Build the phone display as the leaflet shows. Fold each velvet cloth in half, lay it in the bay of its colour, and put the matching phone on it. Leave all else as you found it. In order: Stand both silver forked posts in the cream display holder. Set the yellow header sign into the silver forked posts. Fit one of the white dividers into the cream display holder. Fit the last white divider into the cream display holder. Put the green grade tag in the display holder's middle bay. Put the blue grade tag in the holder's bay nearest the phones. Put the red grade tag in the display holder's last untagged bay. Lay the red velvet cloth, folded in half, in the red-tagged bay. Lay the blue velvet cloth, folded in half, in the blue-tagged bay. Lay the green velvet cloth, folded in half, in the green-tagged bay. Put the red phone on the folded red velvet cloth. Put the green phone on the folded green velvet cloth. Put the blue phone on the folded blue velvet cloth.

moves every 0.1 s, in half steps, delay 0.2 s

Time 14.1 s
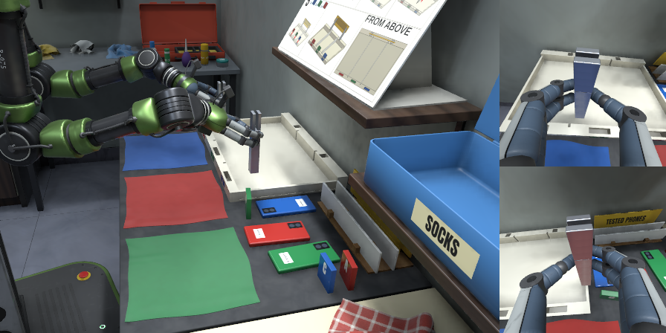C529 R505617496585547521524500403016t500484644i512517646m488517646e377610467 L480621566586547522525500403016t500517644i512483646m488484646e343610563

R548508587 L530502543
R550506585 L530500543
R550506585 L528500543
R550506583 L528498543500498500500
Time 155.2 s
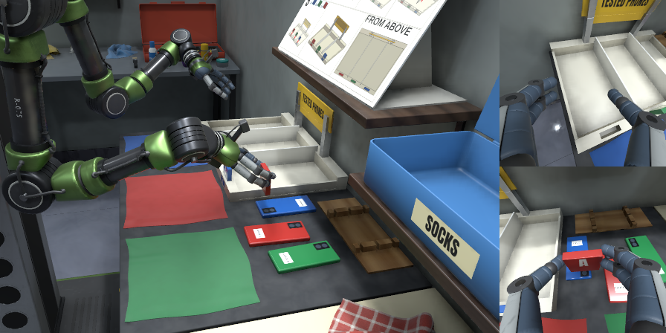C529 R509632477580557519523500403050t500466645i512534646m488534646e387627446 L483627608576563487486496401075t500547646i512454647m488454647e391625572

R429494611
R427496611
R428494613
R432496616
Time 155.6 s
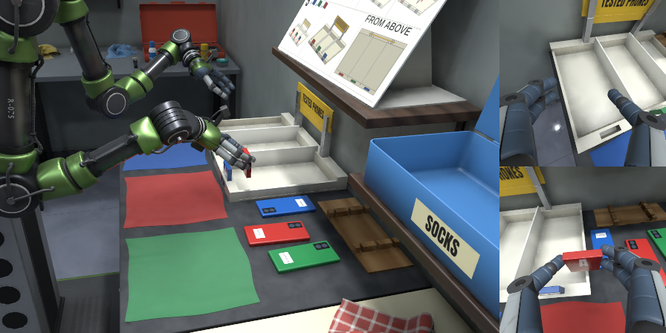C529 R498631496580557519523499403050t500466645i512534646m488534646e381626439 L483627608576563487486496401075t500547646i512454647m488454647e391625572

R438496618
R444496621
R450496624
R453498626
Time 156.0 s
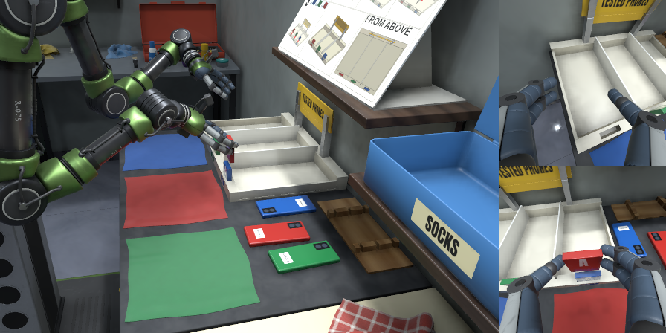C529 R487631515580557519523499403050t500466645i512534646m488534646e386626433 L483627608576563487486496401075t500547646i512454647m488454647e391625572

R455498626
R455496626
R455496624
R455498624
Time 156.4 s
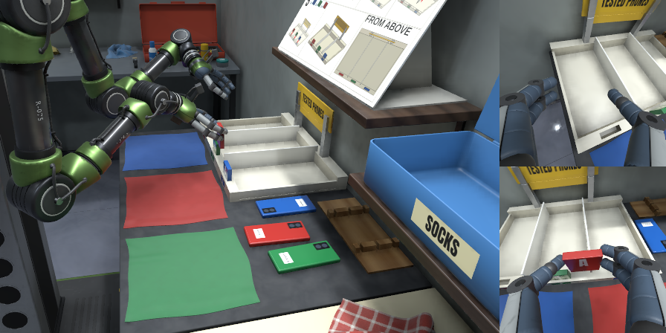C529 R479630536580557519523499403050t500466645i512534646m488534646e396628439 L483627608576563487486496401075t500547646i512454647m488454647e391625572

R455498624
R455498626
R455498624
R464504617
